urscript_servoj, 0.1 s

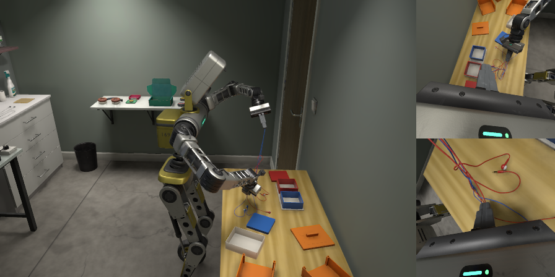R joints 70 51 -101 109 94 -41 -12, 372 -93 851, -2 58 -82, 86 -40 -31, 0. L joints 107 59 -89 120 107 -53 -23, 427 92 1158, 32 -65 -69, -95 -18 -26, 0. Torso joints 448. Base. Camera 423 -1506 1801, -17 89 -41, 98 18 -1
servoj([1.2175, 0.8941, -1.7580, 1.9011, 1.6369, -0.7190, -0.2155]) # right
rq_move(255) # right
servoj([1.8667, 1.0344, -1.5496, 2.0938, 1.8714, -0.9294, -0.4096]) # left
rq_move(255) # left
set_torso([0.448])
set_base([0.000, 0.000, 0.0000])

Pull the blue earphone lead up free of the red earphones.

servoj([1.9307, 1.0730, -1.4690, 2.1068, 1.8891, -0.9301, -0.2755]) # left
rq_move(254) # left
set_base([0.000, 0.000, 0.0001])
